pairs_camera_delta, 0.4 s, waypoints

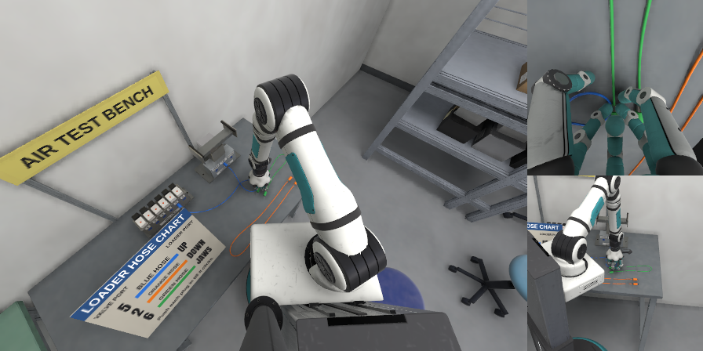R -20 57 1042, 0 49 87, 13 87 -48, 43, tips 0 -60 146, 21 -7 146, 5 6 147, 12 -17 93, -11 -4 149. Base. Camera 1797, 0 -48 -88

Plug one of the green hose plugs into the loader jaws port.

position x=+0 y=-1 z=+0 rotation rx=+0.0 ry=+0.1 rz=+0.0 grip=-2 index index_x=+1 index_y=+0 index_z=+1 middle middle_x=-10 middle_y=-8 middle_z=-7 ring ring_x=+0 ring_y=+0 ring_z=+1 little little_x=+9 little_y=+3 little_z=-5 | base forward=+0 left=+0 turn_left=+0.0
